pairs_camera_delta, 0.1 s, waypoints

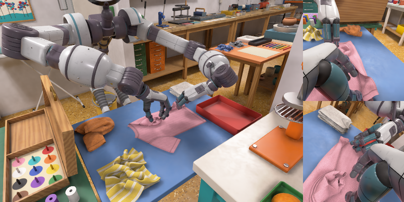R 24 73 875, 6 86 51, 86 -30 41, 35, tips 21 30 153, 30 86 154, 5 86 154. L 171 9 991, -27 48 83, 84 -30 45, 36, tips 21 -30 153, 30 -86 155, 6 -86 155. Base. Camera 585, -5 -86 -51

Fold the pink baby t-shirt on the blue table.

R: position x=+7 y=-16 z=-22 rotation rx=-5.4 ry=+6.1 rz=-0.8 grip=+1 thumb thumb_x=+0 thumb_y=+0 thumb_z=+0 index index_x=+0 index_y=+0 index_z=+0 middle middle_x=+0 middle_y=+0 middle_z=+0 | L: position x=+10 y=-11 z=-28 rotation rx=-11.6 ry=+3.5 rz=-7.4 grip=+1 thumb thumb_x=+0 thumb_y=-1 thumb_z=+0 index index_x=+0 index_y=+0 index_z=+0 middle middle_x=+0 middle_y=+1 middle_z=+0 | base forward=+0 left=+0 turn_left=+0.0
